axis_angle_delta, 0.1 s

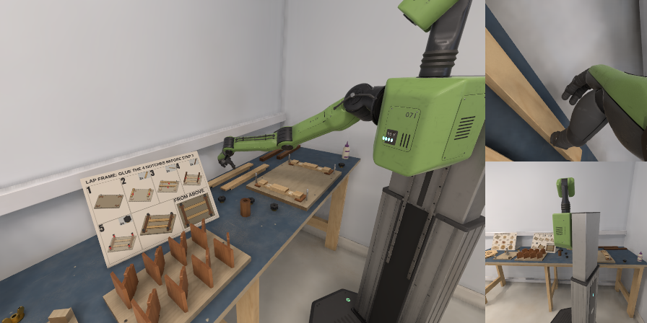R 373 -752 70, -47 -25 -85, 47 -88 0, 57, tips 15 11 124, 24 83 126, 6 83 125, -10 40 67. Base. Camera 708 374 567, -32 -87 -37, -93 36 -3

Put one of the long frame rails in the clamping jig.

position: 0.0 0.0 -0.3; rotation: 0.97 -0.10 0.21 0.1; gripper: 5.7; thumb: 0.0 0.0 0.0; index: 0.0 0.1 0.0; middle: 0.0 0.1 0.0; ring: 0.0 0.0 0.0
base: 0.0 0.0 0.0
